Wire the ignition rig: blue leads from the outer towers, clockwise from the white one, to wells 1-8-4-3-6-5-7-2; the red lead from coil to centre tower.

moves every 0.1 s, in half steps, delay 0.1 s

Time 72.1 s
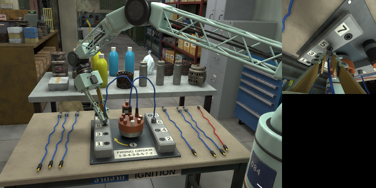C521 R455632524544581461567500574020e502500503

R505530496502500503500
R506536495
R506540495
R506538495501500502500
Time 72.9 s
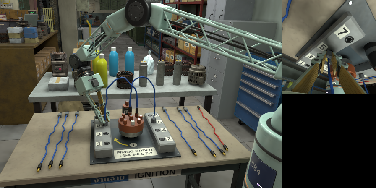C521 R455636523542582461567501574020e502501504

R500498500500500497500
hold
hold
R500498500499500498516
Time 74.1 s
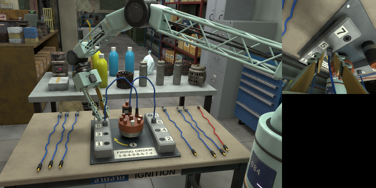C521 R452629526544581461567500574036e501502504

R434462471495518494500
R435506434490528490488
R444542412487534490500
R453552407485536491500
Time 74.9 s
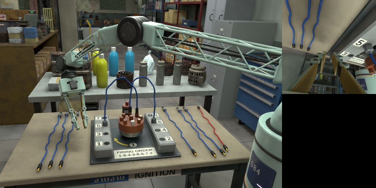C521 R430633497532570436590498544024e494520500

R460504391483538498500
R462496390483538498500
R463504392484536500500
R467518399487532500500
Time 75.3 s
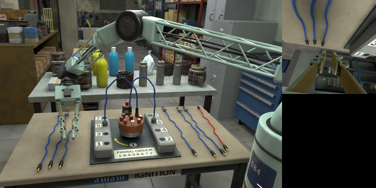C521 R422634475516561423598499520024e493515495

R477536429490524500500
R487548464
R494538489
hold
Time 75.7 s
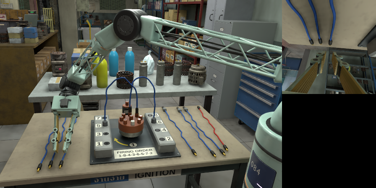C521 R418641462507557418600499508024e491514491

hold
hold
R502518499501498502500
R502534499501496502500
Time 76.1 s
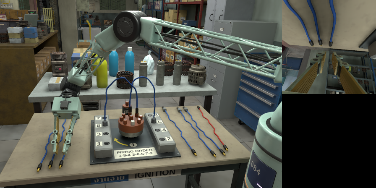C521 R417642462506557418600500507024e491515492

R500544500500496500500
R500540500500496500500
R500534500
R500530500
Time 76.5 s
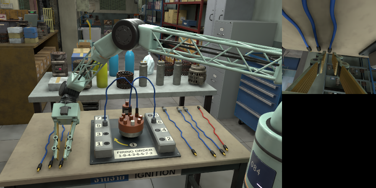C521 R417650462509557418599500511024e490523491

R500518500
hold
hold
R500500500500500500475
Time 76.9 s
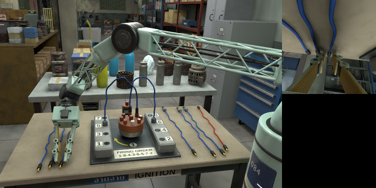C521 R417653462509557418599500511024e489526492

hold
R500500500
hold
hold
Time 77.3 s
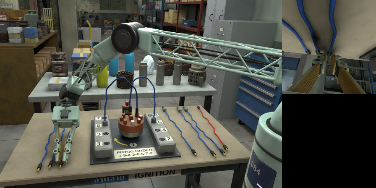C521 R417653462509557418599500511015e489526492

hold
hold
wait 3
R500498503
hold
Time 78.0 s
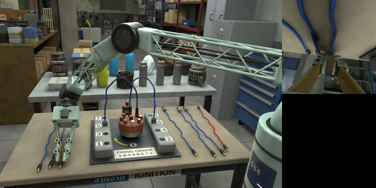C521 R417653462509557418599500511014e489526492

hold
hold
R502474499
R504444499503502500500
R514420499508502501500
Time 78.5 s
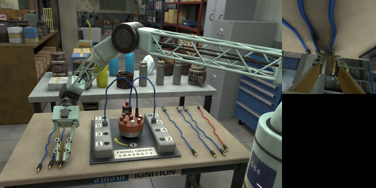C521 R417652462509557418599500511014e490525492

R528416496513502500500
R536420494517504499500
R539430495520504500500
R541436494524504499500
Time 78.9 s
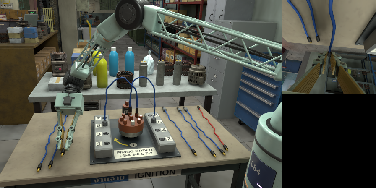C521 R422635461504563422600502506014e494499490

R544440491526506497500
R549440492528506496500
R551442493530506497500
R552440492532508495500
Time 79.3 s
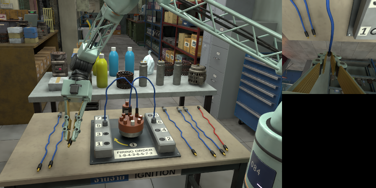C521 R432623460498575434600502500014e503471482

R555436490532508495500
R561436493533510494500
R564438501535510493500
R569440510537510492500
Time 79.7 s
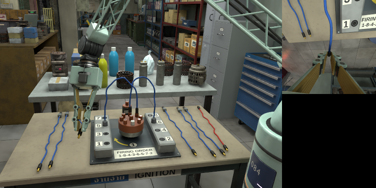C521 R443610459494587452600502492014e516444470

R573448524538510490500
R572464540540512489500
R568482554539512488500
R563494565539514488500
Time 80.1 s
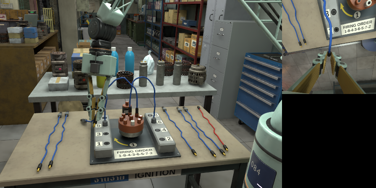C521 R458600463494597476599502483014e531424459

R558502571540514486500
R557504570540514486500
R554504569540512486500
R554502569540512486500
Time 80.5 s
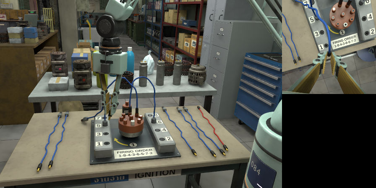C521 R471599477499600500596501474014e536418454

R556498568542514485500
R559498568543514484500
R560496567542514482500
R560500570540514484500
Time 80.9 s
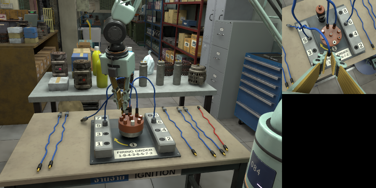C521 R483599491508596525594501465014e536418451

R560510573539514482500
R558526574535512483500
R547550567527510486500
R536562556518506491500
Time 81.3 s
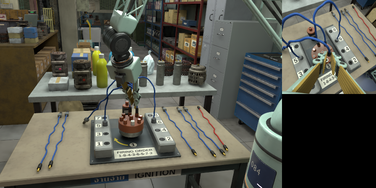C521 R496601505521587545590501457014e529423451

R522560538
R512546521
R505524509
hold
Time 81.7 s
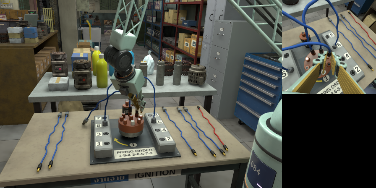C521 R501613514526582551589500454014e520434457

hold
hold
R500502503
R500504503
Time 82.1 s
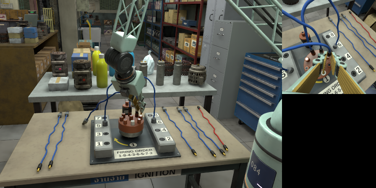C521 R501614514526582551589501454014e520434458

R498508504501500502500
R495510504
R497510502
R498512501
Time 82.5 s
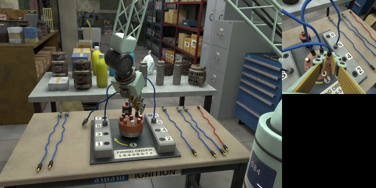C521 R501615515526582552589501454014e519436458

R498516501
R498520501
R498520501498500501500
R500522503495498504500
